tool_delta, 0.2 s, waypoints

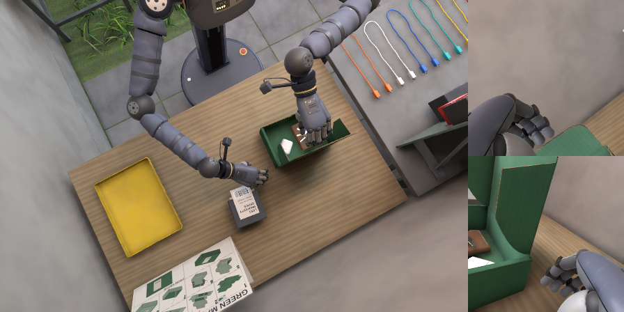R 83 1100 124, 39 88 25, 86 -25 -45, 52, tips 15 13 124, 21 80 125, 4 81 125, -13 80 122, -28 83 109. L 210 834 187, 13 93 -35, -35 38 86, 26, tips 15 -27 124, 21 -68 125, 4 -67 125, -12 -68 121, -28 -70 109. Base. Camera 1174, 0 99 15, 100 0 0

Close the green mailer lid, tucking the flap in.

R512552554500501499499t500500500i499500500m500500500r500500500 L524480541501500500494t500497500i500502500m500502499r500500500l500502500 B500500500
